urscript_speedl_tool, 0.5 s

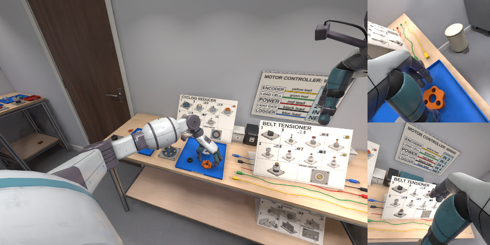R 401 181 365, 0 100 0, 66 0 75, 119, tips 21 -13 152, 30 130 154, 6 130 155. L 135 625 587, 0 100 0, -91 0 41, 64, tips 21 -16 153, 34 -100 154, 9 -100 155. Camera 663, 0 53 85, 100 0 0

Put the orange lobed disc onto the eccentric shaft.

speedl(in_tool([0.000, 0.000, 0.000, 0.00, 0.00, 0.00]), a=5) # right
rq_move(0) # right
set_thumb([0.000, 0.000, 0.000]) # right
set_index([0.000, 0.000, 0.000]) # right
set_middle([0.000, 0.000, 0.000]) # right
speedl(in_tool([0.001, 0.000, 0.021, 0.00, 0.00, 0.00]), a=5) # left
rq_move(119) # left
set_thumb([0.000, 0.000, 0.000]) # left
set_index([0.000, 0.000, 0.000]) # left
set_middle([0.000, 0.000, 0.000]) # left
